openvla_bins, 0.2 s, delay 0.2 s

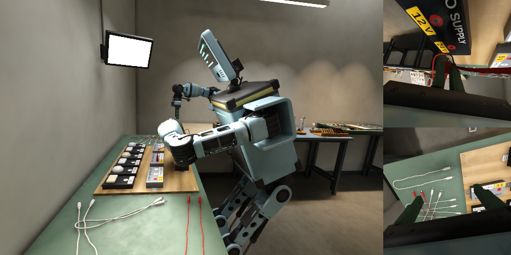R -114 -87 1444, -5 98 21, 14 21 -97, 110. L -70 105 1164, 24 54 81, -92 -13 37, 11. Base. Camera 443, 5 -98 -21

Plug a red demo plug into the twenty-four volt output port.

128 128 128 128 128 128 255 127 135 128 128 128 128 0 128 128 128
